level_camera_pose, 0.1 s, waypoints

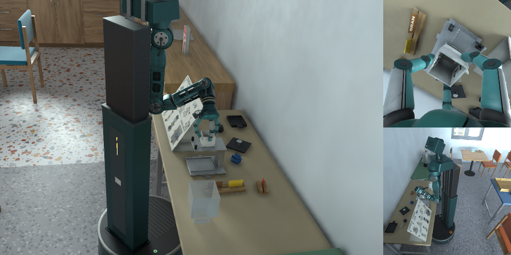R 157 926 1480, 5 98 -21, -19 21 96, 61, tips 0 -36 152, 35 20 152, -35 20 152. Base. Camera 1114, 4 51 86, 100 -8 0
R539731620505598479481521596061t500500500i500500500m500500500 B500500500

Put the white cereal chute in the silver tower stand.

R539734620505598479481522596047t500512497i466491487m533493488
